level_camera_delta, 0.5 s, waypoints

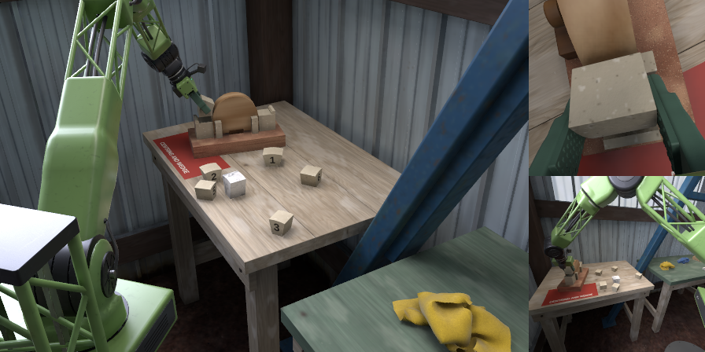R -219 672 1674, 53 84 13, 23 0 -97, 50. Base. Camera 815, -2 49 87, 100 4 0

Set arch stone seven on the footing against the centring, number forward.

R499510499499500500489 B500500500
